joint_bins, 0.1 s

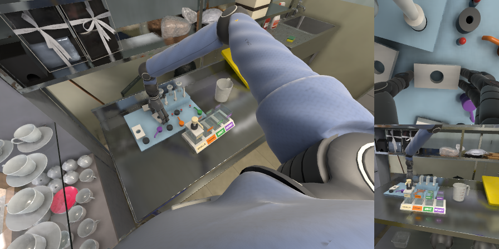R joints 92 23 -121 89 -60 2 -46, 795 -110 32, 0 0 -100, -93 -38 0, 104, tips 0 -64 177, 15 63 178, -15 62 178. Torso joints 853. Head -24 53. Camera 125 -35 809, 54 -24 -80, -40 -92 0

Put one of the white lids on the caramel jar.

128 128 128 128 128 128 128 172 128 130 128 128 130 128 128 128 128 128 128 128
